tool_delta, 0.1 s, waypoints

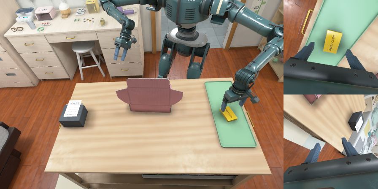R -202 690 863, -37 77 -52, -44 -64 -63, 65. L 409 791 529, 3 100 -7, -96 1 -27, 95. Base. Camera 867, -7 77 63, 100 9 0

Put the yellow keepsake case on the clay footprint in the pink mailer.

R500500500 L502505546500500500479 B500500500
